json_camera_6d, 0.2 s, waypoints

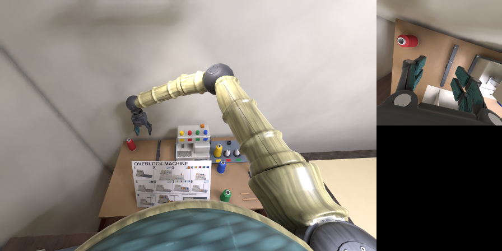R -297 40 939, 1 70 71, 100 -4 3, 69. Base. Head -13 46. Camera 922, 0 -70 -72
{"arm": {"position": [-0.297, 0.040, 0.939], "rotation": [-0.050, -0.711, 0.702, 0.999, -0.042, 0.029], "gripper": 0.069}, "base": [0.000, 0.000, 0.000], "head": [-0.226, 0.800]}

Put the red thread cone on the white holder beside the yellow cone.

{"arm": {"position": [-0.345, 0.051, 0.959], "rotation": [-0.051, -0.718, 0.695, 0.999, -0.039, 0.033], "gripper": 0.069}, "base": [0.000, 0.000, 0.000], "head": [-0.225, 0.800]}
